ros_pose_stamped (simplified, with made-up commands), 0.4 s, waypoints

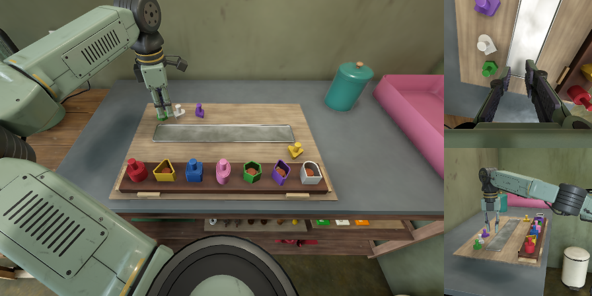R 705 174 925, -1 0 -100, -97 -25 1, 26. Base. Head 0 50. Camera 233 0 1297, 65 0 -76, 0 -100 0
pose: {position: {x: 0.7049, y: 0.1736, z: 0.9252}, orientation: {x: 0.791, y: -0.612, z: -0.003, w: 0.003}}
gripper: {position: 0.0263}
base: {forward: 0.0000, left: 0.0000, turn_left: 0.000}
head: {pan: 0.002, tilt: 0.869}

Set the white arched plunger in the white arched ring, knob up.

pose: {position: {x: 0.7856, y: 0.1543, z: 0.9037}, orientation: {x: 0.791, y: -0.612, z: 0.000, w: -0.001}}
base: {forward: -0.0001, left: 0.0001, turn_left: 0.000}
